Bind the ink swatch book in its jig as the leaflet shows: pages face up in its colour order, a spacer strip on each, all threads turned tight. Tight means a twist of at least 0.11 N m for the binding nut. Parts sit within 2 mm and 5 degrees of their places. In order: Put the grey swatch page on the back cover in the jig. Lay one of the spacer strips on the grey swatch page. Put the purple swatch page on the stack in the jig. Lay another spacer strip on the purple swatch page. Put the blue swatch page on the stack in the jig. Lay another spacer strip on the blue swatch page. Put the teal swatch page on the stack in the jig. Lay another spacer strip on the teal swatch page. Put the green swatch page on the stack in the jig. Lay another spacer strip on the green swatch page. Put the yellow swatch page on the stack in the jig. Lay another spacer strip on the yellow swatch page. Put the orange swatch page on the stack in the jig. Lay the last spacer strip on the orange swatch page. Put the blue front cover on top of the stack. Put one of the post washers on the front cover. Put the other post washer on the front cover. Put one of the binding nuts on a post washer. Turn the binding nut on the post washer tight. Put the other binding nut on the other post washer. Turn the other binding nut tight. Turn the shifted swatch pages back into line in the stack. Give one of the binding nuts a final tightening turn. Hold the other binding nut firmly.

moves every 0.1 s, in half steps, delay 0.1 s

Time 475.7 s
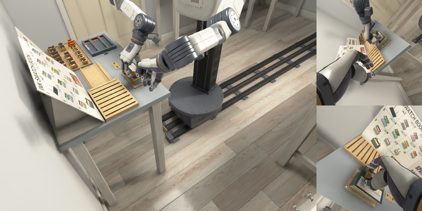C546 R459645452500600501438501422028t515525624i524568625m506568626r490540566l478539559e437586545 L482618396469595492553511416013t515467625i524440625m507439626r490460566l479461560e552589441

R498498501499394498500e462492552
R499500498499408498500
R497498499497416499500
R499500498499420498500
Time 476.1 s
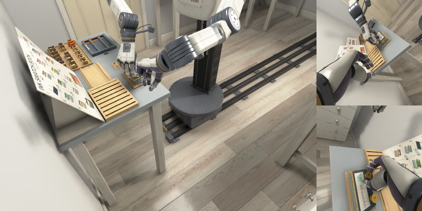C546 R459645452499600501494501400028t515525624i524568625m506568626r490540566l479539559e432585552 L482618396469595492553511416013t515467625i524440625m507439626r490460566l479461560e552589441

R497498499499422498500
R499500498499422498500
R497502499499416498500e522526470
R497502499500412500500
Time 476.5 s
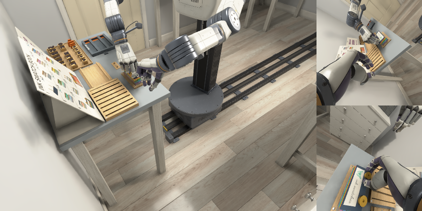C546 R458645452500600501554501416028t515525624i524568625m506568626r490540566l479539559e433592551 L482618396469595492553511416013t515467625i524440625m507439626r490460566l479461560e552589441

R499500498500410500500
R502500499500414500500
R499500498500416500500
R500500500500436500500
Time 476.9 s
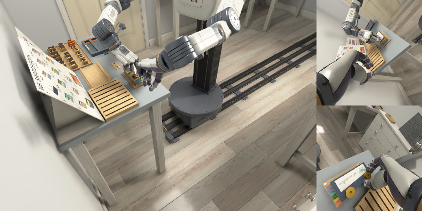C546 R458645452500600500593500462028t515525624i524568625m506568626r490540566l479539559e445594537 L482618396469595492553511416013t515467625i524440625m507439626r490460566l479461560e552589441

R502500499500466500500
R498500501501490502500
hold
hold
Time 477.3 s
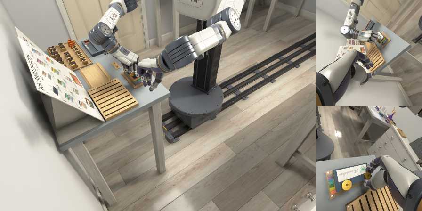C546 R458645452500600500597500477028t515525624i524568625m506568626r490540566l479539559e451593532 L482618396469595492553511416013t515467625i524440625m507439626r490460566l479461560e552589441

Rt500505500i500496500m501494500
hold
Rt500505500i500496500m500494499
Rt500499500i500496500m500496500
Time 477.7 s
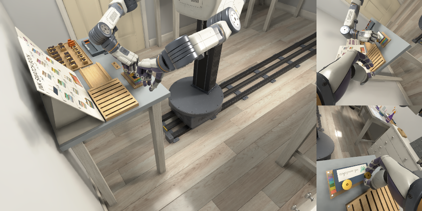C546 R458645452500600500597500477021t515528625i524564625m507563626r490540566l479539559e451593532 L482618396469595492553511416013t515467625i524440625m507439626r490460566l479461560e552589441

Rt500501499i500501500m500498499
Rt500506498i500499499m500497498r500500499l500500499
R500500500t501512497i499497499m500496498r500500497l500500497
Rm499495498
R500500500500516500500r500500497l501500497e475496522
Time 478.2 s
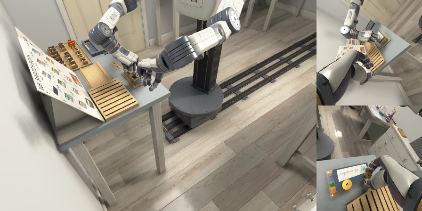C546 R458645452500600500597500476018t515529624i523563625m506562625r490540564l479539557e451593532 L482618396469595492553511416013t515467625i524440625m507439626r490460566l479461560e552589441

R500500500500548500500t501509498r500500497l501501498
R501500502500572500500l501501498
R501498502497582499500r500500497l500500498
R501498502498586501500e441474569
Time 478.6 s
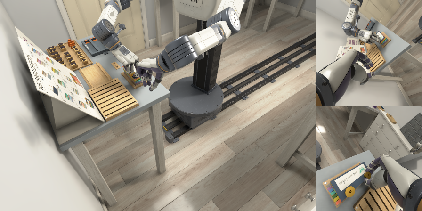C546 R458645452499600500579501439018t515530624i523563625m506562625r490540561l479540554e438594544 L482618396469595492553511416013t515467625i524440625m507439626r490460566l479461560e552589441

R501498502500588500500r500501497l500500498
R501500502500582500500
R502500499497578499500
R500500500498574501500r500501498l500501499
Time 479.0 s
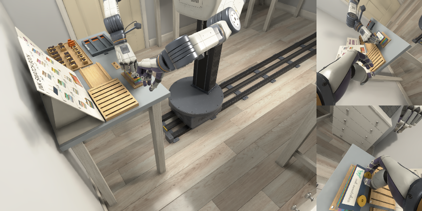C546 R458645452500600501532501405018t515530624i523563625m506562625r490541558l479540552e431585553 L482618396469595492553511416013t515467625i524440625m507439626r490460566l479461560e552589441

R500500500500576500500e498478501
R502500499500578500500e506516493 Le500500500
R502500499500584500500r499501499l500501499e512548483
R501500497501594502500
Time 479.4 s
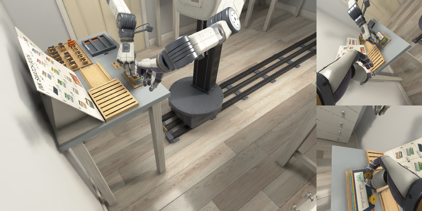C546 R459645452501600500479501402018t514530624i523563625m506563625r490542557l478541551e432586552 L482618396469595492553511416013t515467625i524440625m507439626r490460566l479461560e552589441

R501502497501608502500
R501502497501616502500
R501500497501620502500
R501500497503620501500e582508414
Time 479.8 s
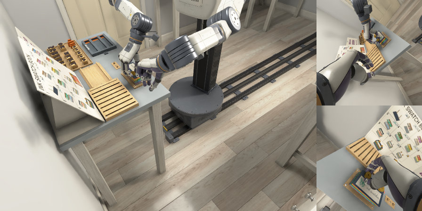C546 R458645451501600500416501446018t514530624i523563625m506563625r490542556l478542551e441589540 L482618396469595492553511416013t515467625i524440625m507439626r490460566l479461560e552588441

R502500499503620501500e590500417
R502498499503618501500
R502498499503614501500
R503500501503582501500
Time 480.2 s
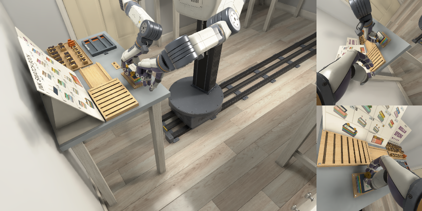C546 R458645451501600499403501524018t515530624i523563625m506563625r490542556l478542551e460591525 L482618396469595492553511416013t515467625i524440625m507439626r490460566l479461560e552589441

R503500503503540501500
Ri500495498
Rt501507498i500496498
Rt500504499i499497499m501496499
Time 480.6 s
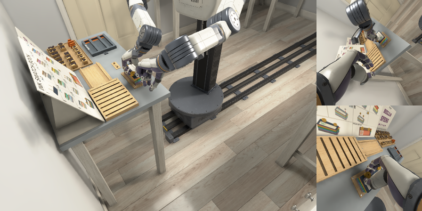C546 R458645451501600500409501541018t515530624i524563624m506562625r490542556l478542551e465592522 L482618396469595492553511416013t515467625i524440625m507439626r490460566l479461560e552589441

Rm501497499l500500501
Rt500502500i500499500m500499500l500500501
Rt500499500i501500500m499500500l500500499
Rt500498500i501502500m499502500l500500499
Rt500497500i500503500m499503500
hold
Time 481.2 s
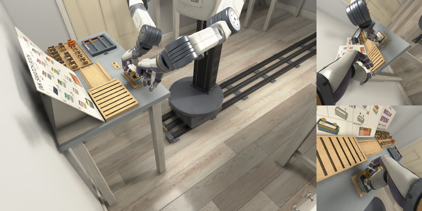C546 R459645451501600500409501540022t515528624i524565625m506564626r489543556l477542551e466592522 L482618396469595492553511416013t515467625i524440625m507439626r490460566l479461560e552589441

Rm500502500
Rm501502500r500499502l501499503
Rt500499500m501502500r500498506
R497500499500470500500i500501500r500500505l501498506e469488514
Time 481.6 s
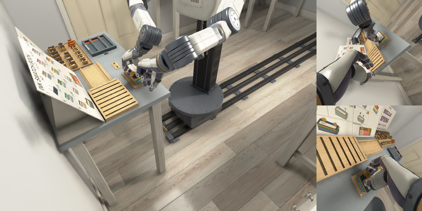C546 R459645451501600500409501540026t515526624i524567625m506567626r490541559l478541553e466592522 L482618396469595492553511416013t515467625i524440625m507439626r490460566l479461560e552589441

R497498499500426500500r500500503l500499504
R497498503500396500500r500500502l500500503
R500500504500386500500r500500502l501500502e404486570
R501500502500382500500l501500502
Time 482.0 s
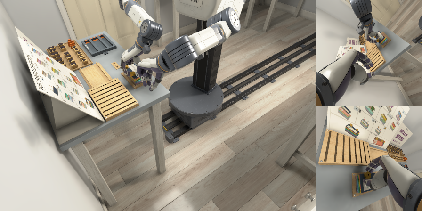C546 R458645451500600500402500479027t515526624i524568625m506568626r490541563l478540557e449589532 L482618396469595492553511416013t515467625i524440625m507439626r490460566l479461560e552589441

R501500502500382500500r500500502e419484578
R500498500499382498500
R498500501499382498500l500499501e440496576
R498498501499390498500r500499501e456494562
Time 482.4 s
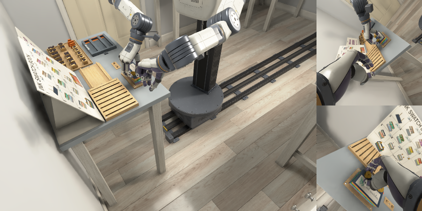C546 R459645452500600501450501413027t515526624i524568625m506568626r490541564l478540559e435587548 L482618396469595492553511416013t515467625i524440625m507439626r490460566l479461560e552589441

R498498501497404499500e473492541
R499498498497412499500r500499501
R499500498499418498500l501500500
R497502497499422498500
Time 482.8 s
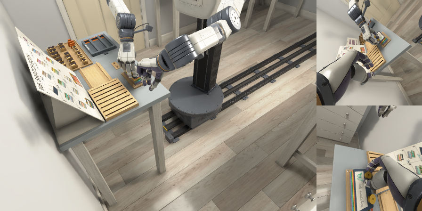C546 R459645452499600501506501400027t515526624i524568625m506568626r490540566l478539559e431586553 L482618396469595492553511416013t515467625i524440625m507439626r490460566l479461560e552588441

R497500497499422498500
R497502499499418498500
R498500501500412500500e530526455
R500500500500410500500
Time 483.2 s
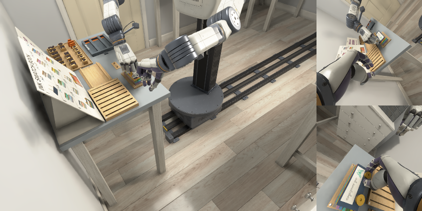C546 R458645452500600500564501423027t515526624i524568625m506568626r490540566l479539559e434593549 L482618396469595492553511416013t515467625i524440625m507439626r490460566l479461560e552588441

R499498498500412500500
R499500498500416500500
R502500499500430500500
R502500499500458500500
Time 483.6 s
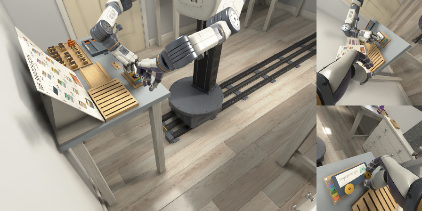C546 R458645452500600500594500465027t515526624i524568625m506568626r490540566l479539559e444594538 L482618396469595492553511416013t515467625i524440625m507439626r490460566l479461560e552589441

R500500500
hold
hold
hold
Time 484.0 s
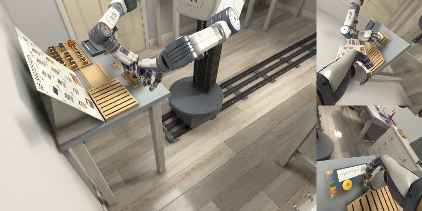C546 R458645452500600500597500477027t515526624i524568625m506568626r490540566l479539559e450593532 L482618396469595492553511416013t515467625i524440625m507439626r490460566l479461560e552589441

Rt500503500i500498500m500496499
Rt500505500i500497500m500494499
Ri500496500m500495500
Rt500501500i500496500m500496500
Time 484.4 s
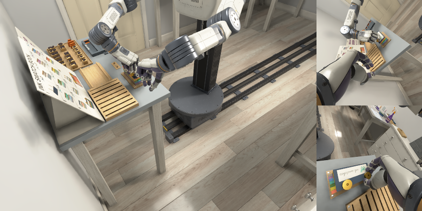C546 R458645452500600500597500477021t515529624i524565625m506564625r490540566l479539559e450593532 L482618396469595492553511416013t515467625i524440625m507439626r490460566l479461560e552589441

Rt500499500i500496500m500501500
Rt500501500i500501501m500499500
Rt500506499i499500500m500497499
Rt501509498i499499499m500496499r500500497l500500497
R500500500500502500500t500505499i500499499m500497499l501500497
R500500500500526500500t500505499i500498500m500496499r500500497e463500530
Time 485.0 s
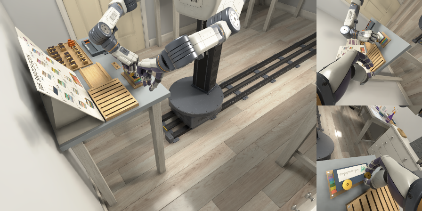C546 R458645452500600500597500476019t515530624i523563625m506564626r490540564l479539558e450593532 L482618396469595492553511416013t515467625i524440625m507439626r490460566l479461560e552589441

R500500500500556500500t500506499i500498500r500500497l501501498
R499500503500576500500t501508498i499497500m500496499l500501498
R501500502498584501500t502509498i499497499r500500497l500500498e432486577
R503500501498586501500t502509498i499496499m500495498r500501497l500500498
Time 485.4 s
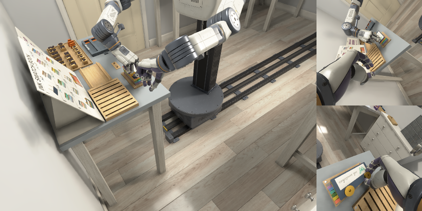C546 R458645452499600500585501447018t514530624i524563625m506563626r490540561l479540555e440594542 L482618396469595492553511416013t515467625i524440625m507439626r490460566l479461560e552589441

R503500501499586498500t502510497m500494497l500501498
R502500499499582498500r500501498l500501498e475452536
R502500499499578498500r500501498
R503500501498574501500t503510498l500501498e494460505
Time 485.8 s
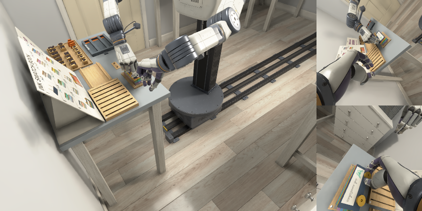C546 R458645452500600501534501406017t514530624i523563625m507563625r490541558l478540553e431583553 L482618396469595492553511416013t515467625i524440625m507439626r490460566l479461560e552588441

R503500501500576500500e499494498
R502500499500580500500m499494498r500501499l500501499e505528491 Le501504502
R501502497500586500500e515550480
R501502497501598502500
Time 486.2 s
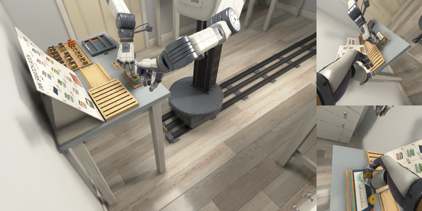C546 R458645452500600501482501402017t514531624i523563626m506563625r490542556l478542551e432587552 L482618396469595492553511416013t515467625i524440625m507439626r490460566l479461560e552589441

R502500499501612502500
R502500499501620502500
R501500497501620502500e573506419
R501500497501620502500
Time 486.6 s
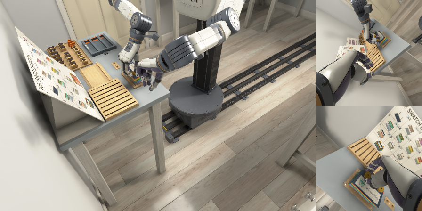C546 R458645452501600500418501443017t515531624i523564626m506563625r490542556l478542551e443590539 L482618396469595492553511416013t515467625i524440625m507439626r490460566l479461560e552589441

R501500497501620502500e593502420
R502500499503616501500
R502500499503608501500
R503500501503570501500
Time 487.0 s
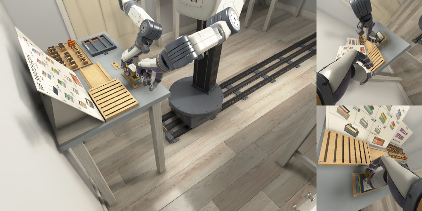C546 R458645451501600500402501520017t515531624i523564626m506562625r490542556l478542551e462591524 L482618396469595492553511416013t515467625i524440625m507439626r490460566l479461560e552589441

R503500501501530502500
Rt501509497i499494498r500501499
Rt501507498i500495498m500495498
Rt501506499i500496499m500496499r500501500
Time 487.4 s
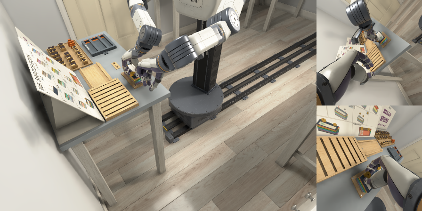C546 R458645451500600499409500541017t515531624i523564625m506562625r490543556l478542551e466592522 L482618396469595492553511416013t515467625i524440625m507439626r490460566l479461560e552589441

Rt501506498r500500501l501500501
Rt500503499i499498499m500498499
Rt500500499i499500500m500499500r500500499l499500500
Rt500498500i500502500m500502500r500500499l499500499
Rt500496500i500504500m500504500
Ri500504500m500504500
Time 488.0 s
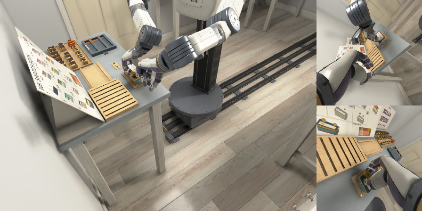C546 R459645451500600500409500541022t515528624i524566625m506565626r490543556l477542551e466592522 L482618396469595492553511416013t515467625i524440625m507439626r490460566l479461560e552589441

Rt500497500i500502500
Rm500502500r500498503l501498502
Rr500498506l502497504
R498500501500476500500r500499505l501499504e473492512
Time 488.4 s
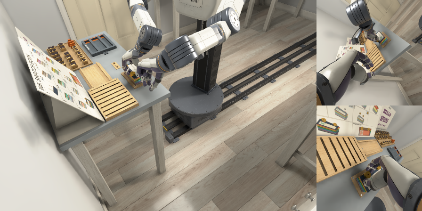C546 R459645451500600500409500541027t515526624i524568625m506568626r490541559l478540553e466592522 L482618396469595492553511416013t515467625i524440625m507439626r490460566l479461560e552589441

R500500500500434500500r500499503l501500503
R498498501500400500500r500500502l500500502
R499498503500386500500r500500502e404482565
R499500503500384500500r500500502l500500502
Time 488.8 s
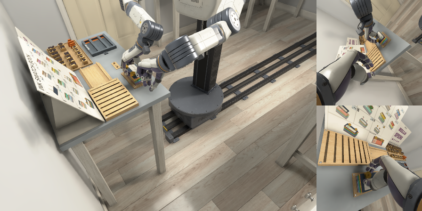C546 R458645451500600500401500483028t515526624i524568625m506568626r490541562l478539556e450589532 L482618396469595492553511416013t515467625i524440625m507439626r490460566l479461560e552589441

R501500502502382499500r500500502
R498500501500382500500r500500502l500500502e426490580
R498500501499382498500r500500502
R499500503499388498500l500500502e450494569
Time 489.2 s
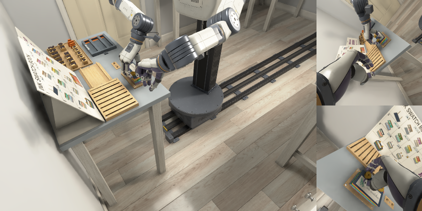C546 R459646452499600501446501416028t515526624i524568625m506568626r490541565l478539558e435587547 L482618396469595492553511416013t515467625i524440625m507439626r490460566l479461560e552589441

R500498500499404498500e470480545
R497498499499416498500l501500501e482462524
R501498497499420498500e491476513
R502502499499424498500i501497499
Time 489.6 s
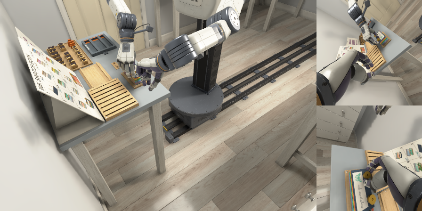C546 R458645452498600501506501400029t516526624i523571626m506568626r490541566l479539560e431582553 L482618396469595492553511416013t515467625i524440625m507439626r490460566l479461560e552589441

R504504500501422497500
R505508502501420497500t498500500i502496499
R508508503501414497500t494501500i502497499m500499499
R510512507501410497500t492505499i502494499m500497498r500500499l500500499
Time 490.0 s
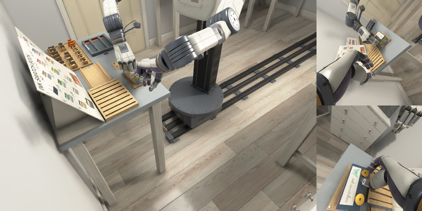C546 R457643450498600499556500417028t525528623i520575626m506568625r491541566l479539560e433590550 L482618396469595492553511416013t515467625i524440625m507439626r490460566l479461560e552589441

R507516510504408498500t491507499i503491499m500495499r500500497l500500497e550526440
R505520511504410500500t491505499m500496499
R503522512504412500500r499500497l501500497
R504524514506434499500r499500497l501501498
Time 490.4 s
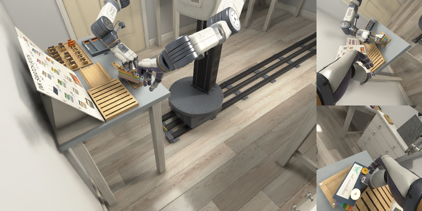C546 R458642449500600496592499461023t533533622i516578626m505564624r490541563l479539557e444592537 L482618396469595492553511416013t515467625i524440625m507439626r490460566l479461560e552589441

R503526516507462501500
Rr500500497l500500498
hold
Rr500501497l500500498
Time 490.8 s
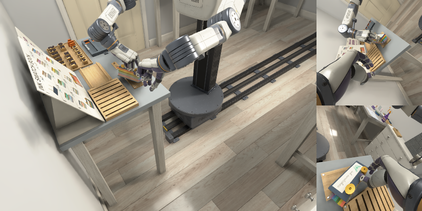C546 R458641450502600496596498472021t537534621i516577626m505563624r490540559l479540554e449591533 L482618396469595492553511416013t515467625i524440625m507439626r490460566l479461560e552589441

Rt484500502i506488499r500500498
R498530514509492505500t481498502i506490499m501502501r500500499
R499528516506494504500t480491503i506494499m501508501r500500503l500500502
R499524516506498504500t480485504i506499500m501513502r500499504l500499506
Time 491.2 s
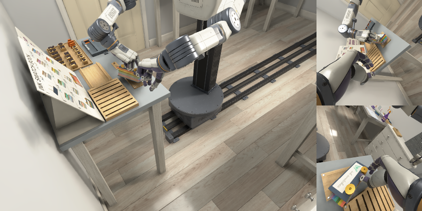C546 R459641450501600497596498471023t536533621i516577625m505565624r490540559l478540553e449591533 L482618396468595492553511416013t515467625i524440625m507439626r490460566l479461560e552589441

R498522514506500504500t479483503i506501500m501513501
R497520512506500504500t477479503i507500500r500500502
R497518512505500502500t474477503i508501501r500500502l501500502
R495514513505500502500t471475502i509501501r500500502
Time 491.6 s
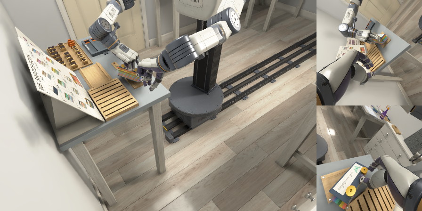C546 R459641450500600498594499466031t534530621i517576624m505577625r490540563l478539559e446592535 L482618396469595492553511416013t515467625i524440625m507439626r490460566l479461560e552589441

R495510513503502501500t469474501i510502501r500500502
R500494504502506499500t491494499i503500500r500500502
R501486502500508500500t505506501i499500500
R502482499501510502500t509509501r500500502
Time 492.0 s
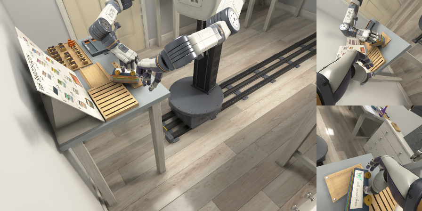C546 R458641452500600499593500462053t508509623i525577625m506577625r490540565l479539560e444592538 L482618396469595492553511416013t515467625i524440625m507439626r490460566l479461560e552589441

R500484500500512500500
R498478505502524499500t503503500e473482528
R497470512500540500500
R499462516500550500500
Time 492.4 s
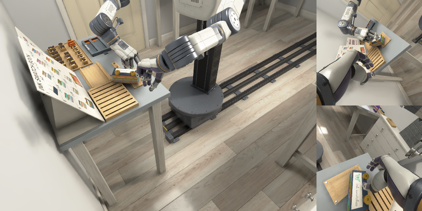C546 R458637452499600500585501447047t514516624i524577625m506577625r490540566l479539560e438589543 L482618396469595492553511416013t515467625i524440625m507439626r490460566l479461560e552589441

R500462520499554498500
R500462520500554500500
R498464519500554500500
R500474513499540498500
